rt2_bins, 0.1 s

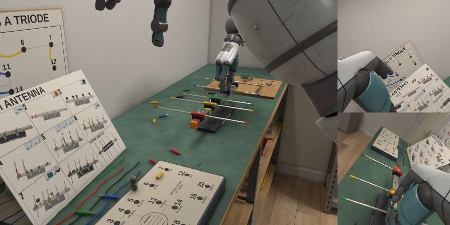R 609 -64 160, 0 3 -100, 19 98 3, 16, tips 22 33 153, 23 82 155, 9 55 79. L 625 548 452, 41 -7 -91, -89 16 -42, 119, tips 21 14 152, 30 -130 154, 6 -130 154. Base. Camera 286 1056 498, 42 -83 -37, -89 -45 0

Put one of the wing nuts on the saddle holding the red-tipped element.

0 131 147 128 128 128 125 255 128 128 128 128 128 128 128 128 128 128 128 128 128 128 128 0 128 128 128 128 128 128 128 128 128 128 128 128
